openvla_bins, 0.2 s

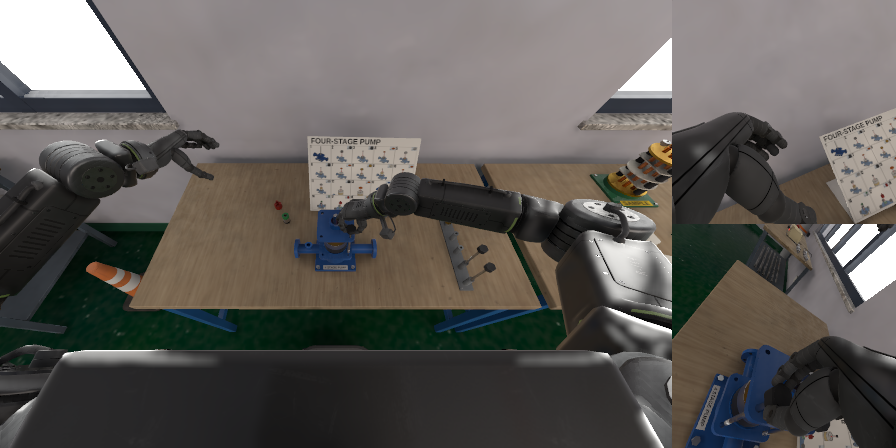R 42 15 625, -2 54 84, -94 -29 17, 20, tips 13 23 104, 20 54 106, 5 56 105, -9 35 47, -18 35 43. L -280 -144 501, 50 19 85, 0 98 -22, 65, tips 12 0 104, 18 -78 105, 3 -78 105, -11 -79 102, -23 -80 90. Base. Head 0 57. Camera 1588, 0 -54 -84

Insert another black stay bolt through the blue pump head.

129 131 133 128 128 128 18 128 128 128 128 128 128 128 128 128 128 128 128 128 128 128 128 128 128 128 128 128 206 128 128 128 128 128 128 128 128 128 128 128 128 128 128 128 128 128 128 128 128
